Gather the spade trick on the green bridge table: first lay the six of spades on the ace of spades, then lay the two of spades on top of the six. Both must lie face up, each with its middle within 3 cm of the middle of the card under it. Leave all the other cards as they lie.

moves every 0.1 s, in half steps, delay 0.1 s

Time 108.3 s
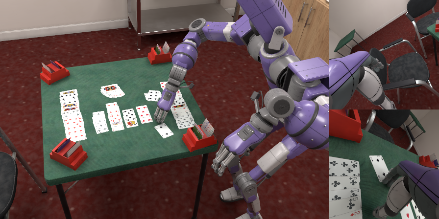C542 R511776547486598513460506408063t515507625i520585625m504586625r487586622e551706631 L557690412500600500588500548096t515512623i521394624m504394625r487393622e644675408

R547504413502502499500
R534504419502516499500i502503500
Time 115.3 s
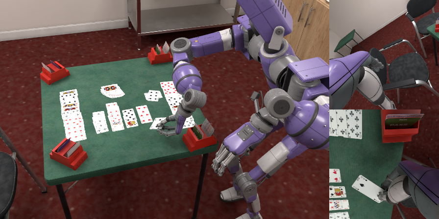C542 R504752510410541517536589473000t515542624i521552625m504554625r487548622e526699573 L557690412500600500588500548096t515512623i521394624m504394625r487393622e645675408

R482482641490522509500
R483492637490520509500
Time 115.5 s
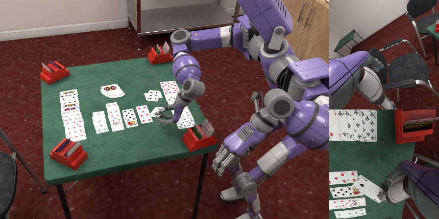C542 R502749525410539522530589467000t515542624i521552625m504554625r487548622e526697587 L557690412500600500588500548096t515512623i521394624m504394625r487393622e645675408

R481500637490520509500
R481508637491518511500
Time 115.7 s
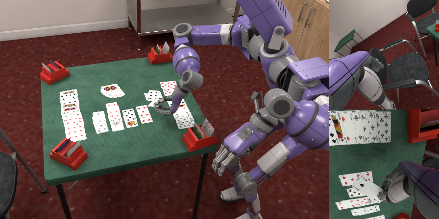C542 R501748536411537526526589463000t515542624i521552625m504554625r487548622e529696601 L557690412500600500588500548096t515512623i521394624m504394625r487393622e645675408

R481516639491518511500e567482624
R482530635490518509500
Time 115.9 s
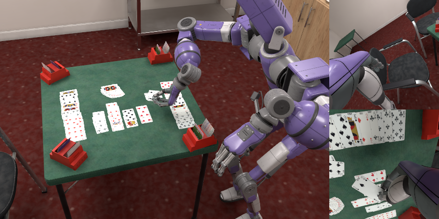C542 R498749554411534531519588457000t515542624i521552625m504554625r487548622e535695615 L557690412500600500588500548096t515512623i521394624m504394625r487393622e645675408

R484542632490518509500
R486558613492514509500
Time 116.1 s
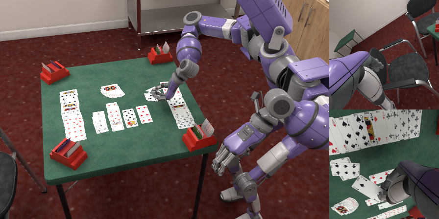C542 R496752568413533536513587453000t515542624i521552625m504554625r487548622e543693627 L557690412500600500588500548096t515512623i521394624m504394625r487393622e645675408

R488568593493510506500
R491570559
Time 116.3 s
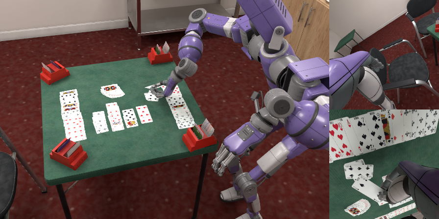C542 R495759580413531539508586450000t515542624i521552625m504554625r487548622e550693635 L557690412500600500588500548096t515512623i521394624m504394625r487393622e645675408

R496562528498502501500
R499548511
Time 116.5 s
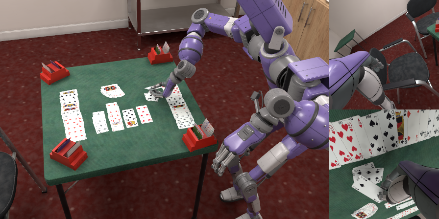C542 R494766585414531540507586449000t515542624i521552625m504554625r487548622e554694637 L557690412500600500588500548096t515512623i521394624m504394625r487393622e645675408

R501530502
R500514500
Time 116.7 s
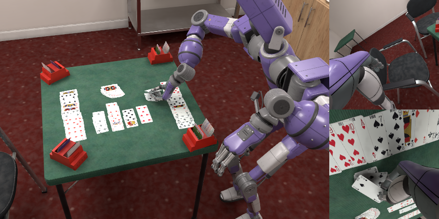C542 R494770586414531540507585448000t515542624i521552625m504554625r487548622e554696637 L557690412500600500588500548096t515512623i521394624m504394625r487393622e644675408

R499504498i499494498m500496498
hold
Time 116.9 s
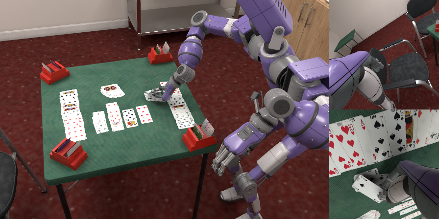C542 R494771586414531540507585448000t515542624i521552625m504554625r487548622e554697636 L557690412500600500588500548096t515512623i521394624m504394625r487393622e644675408

hold
R500502500t501507497i499495498m501497498
